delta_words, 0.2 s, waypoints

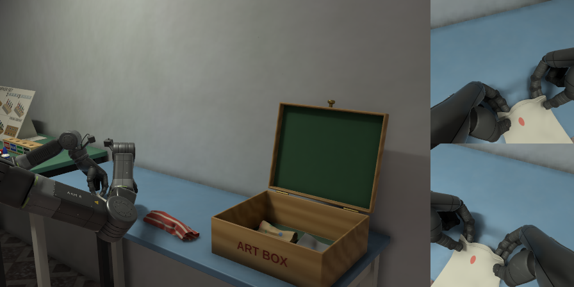R -367 580 1495, -58 81 -2, 53 40 75, 12, tips 15 33 124, 23 61 125, 6 60 125, -10 41 64, -22 39 60. L -438 582 1554, 9 81 -58, -64 -40 -66, 8, tips 15 -36 124, 24 -60 124, 6 -58 125, -10 -41 64, -22 -39 59. Base. Camera 615, 0 25 97, 100 1 0

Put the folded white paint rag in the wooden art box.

R right 2 up 9 away 4 open 9t500494500i501505500m500506500r500500502l500500500 L right 3 up 9 away 3 tipaway 0 open 11t500508501i500495501m500493500r500500501l500500500
